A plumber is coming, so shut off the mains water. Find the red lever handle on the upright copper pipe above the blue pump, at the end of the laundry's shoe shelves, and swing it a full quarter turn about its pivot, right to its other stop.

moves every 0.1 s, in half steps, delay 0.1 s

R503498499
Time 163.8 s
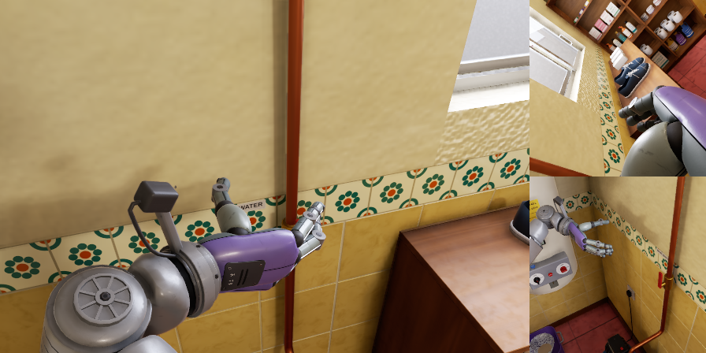C534 R499570342508509599596527489093t515490622i521603619m504605623r487605619l472601598e484570278

R506504502503498499500t500504500i500497501m500496500r500496500l500498501
R510512507506494499500t500507500i500494502m500493500r500493500l500495503
R519532515511488495500t500510500i500491503m500490500r500490500l500493504
R531554526517482490500t500510500i500490503m500489500r500490500l500493503
R539572532522478489500t500511500i500489502m500489500r500490500l501493503
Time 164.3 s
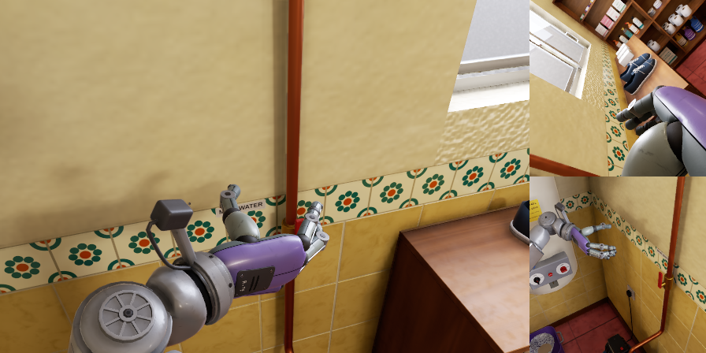C534 R501575345503504600597526496082t515499622i521596621m504596623r488596620l472596602e487575277

R543578532525476488500t500511500i500489501m500489500r500490500l501493503
R543580532525476488500t500504500i500498500m500499500r500495500l500495502
R543580532524476487500t501512500i500495501m500497500r500495500l500495502
R542576534522476489500t500497500i500497500m500497500r500499500l499500500
R541574536522474489500t500499500i500496500m500495500r500497500l500498501
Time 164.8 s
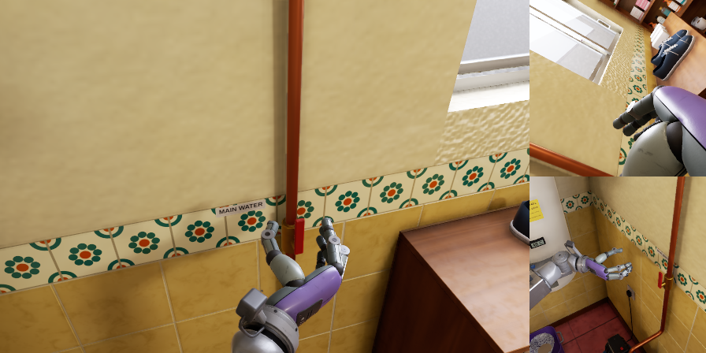C534 R510593353483483597597513520057t515513622i521585623m504586623r488585620l472586605e504602279

R537568538524474490500t499499500i500500499l500498501
R533564540525476488500
R526554540522478489500t500508499i500499500m500497499
R518544537520480489500t500501500i500499501m500500499
R511530530513484492500m500501500
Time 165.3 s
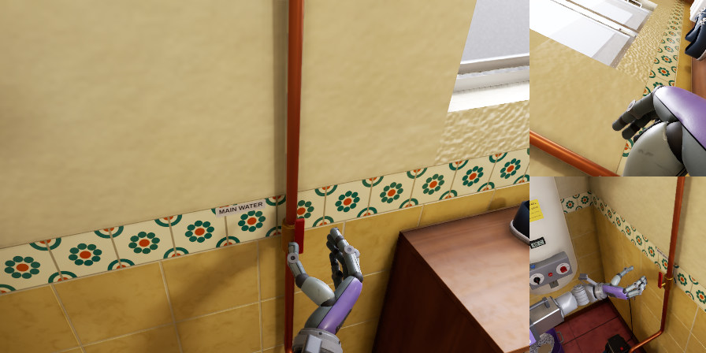C534 R516608363461467586591498540052t515515622i521582623m504581623r488583620l472584606e520625286

R507518522509488494500
R505508511t500499500
Ri500500499
R501498498500500500500
hold
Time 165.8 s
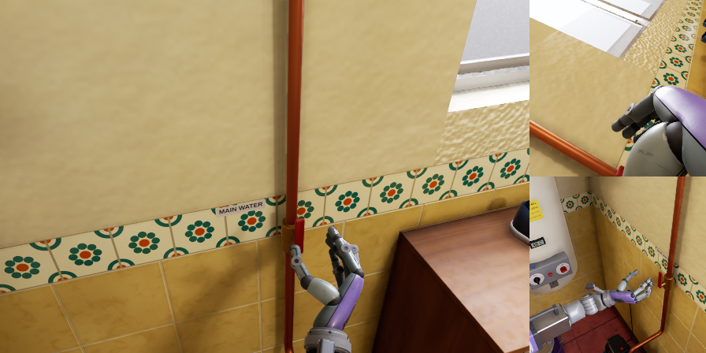C534 R517612367454464581588493546055t515513622i521582623m504583623r488583620l472584606e525632291

hold
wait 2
R504496498
R505494496
hold
hold
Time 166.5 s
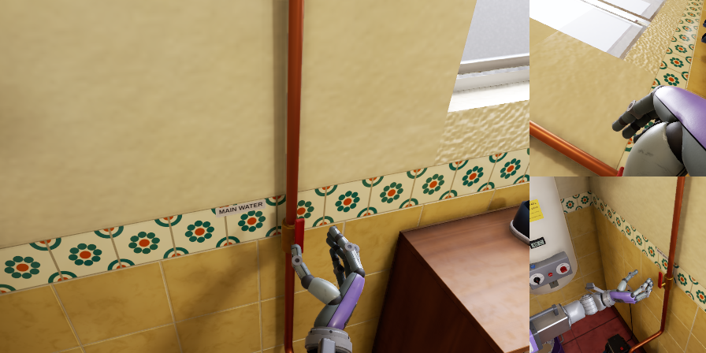C534 R517611366454464581588493546055t515513622i521582623m504583623r488583620l472584606e525632291

hold
R502506508t500502500i500496500m500498500r500498500l500498500
R498516520t500505500i500493500m500495500r500495500l500495501
R495528535i500493500l500497501
R491532548i500495500m500495500r500495500l500501500
R490532556i500496500m500495500r500495500l500499500
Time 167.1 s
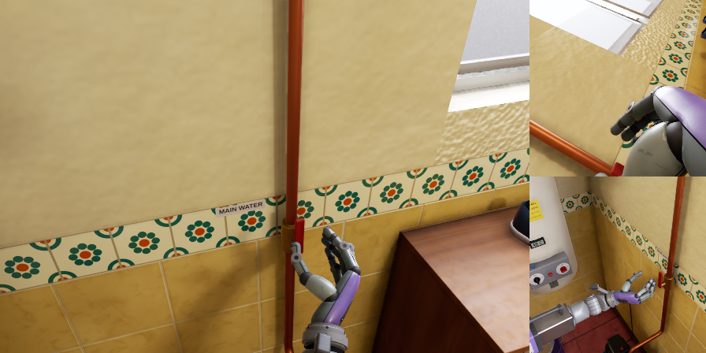C534 R517615371454464581588493546045t515517622i521575623m504579623r488579620l472581607e524634295

R488524560t500501500i500497500m500495500r500494500l500496501
R489516555t500502499i500497500m500495500r500494500l500497501
R489508548t500503499i500497500m500495500r500494500
R491502535t500505500i500497500m500495500r500494500l500496501
R494500523i500497500m500495500r500494500l500495501
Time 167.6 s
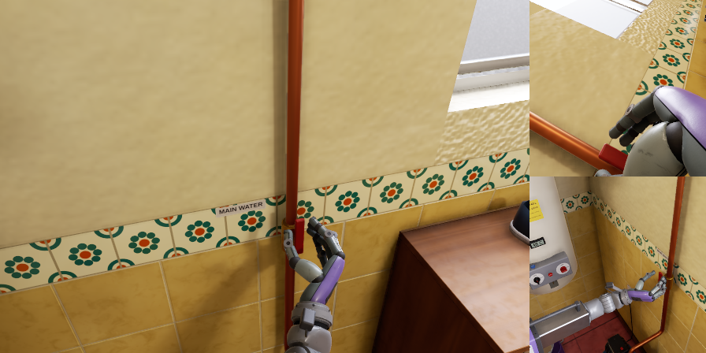C534 R513620385454464581588492546035t515520622i521570623m504571623r488570620l472578607e521640309

Rt500504500i500497500m500495500r500494500l500495501
R502498501t500505500i500497500m500495500r500494500l500495500
Rt500505500i500497500m500495500r500494500
Rt500504500i500497500m500495500r500494500l500497500
Rt500505500i500497500m500495500r500494500l500495500
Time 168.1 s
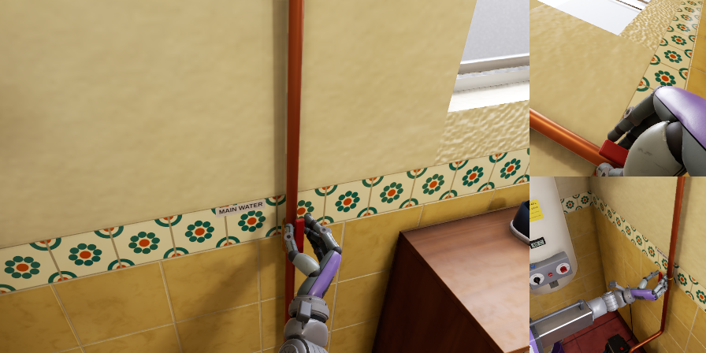C534 R513620387454464581588493546022t515527622i521566623m504563623r488560620l472570608e520640312

Rt500505500i500497500m500495500r500494500l500494500
Rt500505500i500497500m500495500r500494500l500495500
Rt500502500i500496499m500495500l500495500
Rt500500499i500496499m500497500r500499499l500495500
R501498498499500504500t500508498i500498500m500499499r500501499l500494500
